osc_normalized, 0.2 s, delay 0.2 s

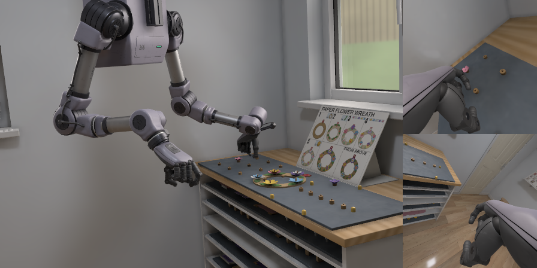R 305 -290 149, 0 0 -100, 99 -15 0, 22, tips 15 21 109, 23 73 110, 5 43 74, -11 40 66, -27 37 59. L 264 508 58, 0 0 -100, 70 -71 0, 22, tips 16 -20 108, 23 -73 109, 5 -43 74, -11 -40 66, -27 -38 59. Base. Camera 904 -1498 519, -40 90 -16, 92 39 -7

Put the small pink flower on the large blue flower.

[0.000, 0.000, 0.000, 0.000, 0.000, 0.000, 0.54, 0.000, 0.000, 0.000, 0.000, 0.000, 0.000, 0.000, 0.000, 0.000, 0.000, 0.000, 0.000, 0.000, 0.000, 0.000, -0.201, 0.198, -0.002, 0.000, 0.001, -0.062, 0.52, 0.000, 0.000, 0.000, 0.000, 0.000, 0.000, 0.000, 0.000, 0.000, 0.000, 0.000, 0.000, 0.000, 0.000, 0.000, 0.000, 0.000, 0.000]
